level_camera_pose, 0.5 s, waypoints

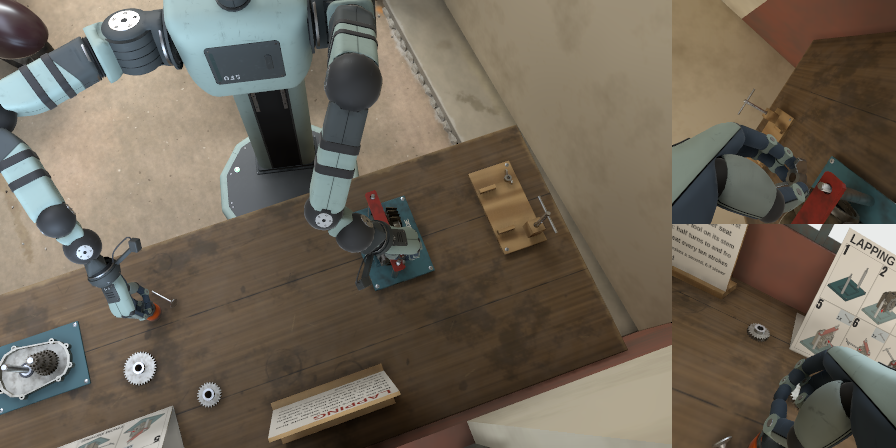R -432 1223 213, 37 93 5, 10 1 -99, 0, tips 14 33 90, 17 42 91, 6 37 57, -8 35 51. L 108 1150 301, 0 100 1, -99 0 -16, 10, tips 13 -29 103, 20 -52 105, 6 -52 104, -8 -35 47. Base. Camera 1335, -2 95 31, 100 2 0
R392806303537593505510501401000t500500500i500500500m500500500r500500500 L527787325500600501401500484010t500500500i500500500m500500500r500500500 B500500500

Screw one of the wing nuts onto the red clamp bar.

R392806303537593504510501401000t501503499i500498499 L527790325499600501401500484000t500493497i500504499m500502499r500501501
